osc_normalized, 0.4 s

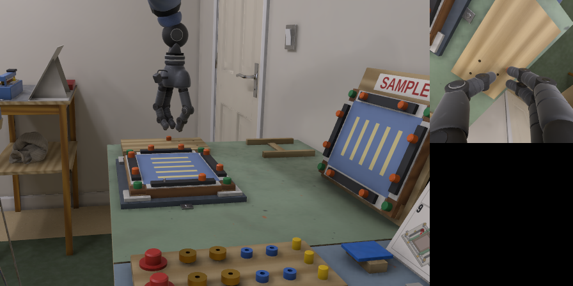R 637 250 76, 0 -1 -100, -75 66 0, 20, tips 0 -22 177, 15 20 178, -15 20 178. Base. Camera 721 -1117 339, 3 97 -23, 100 -2 3

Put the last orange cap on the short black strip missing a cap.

[-0.020, 0.105, -0.042, 0.000, 0.000, 0.000, 0.73, 0.000, 0.000, 0.000, 0.000, 0.000, 0.000, 0.000, 0.000, 0.000, 0.000, 0.000, 0.000]
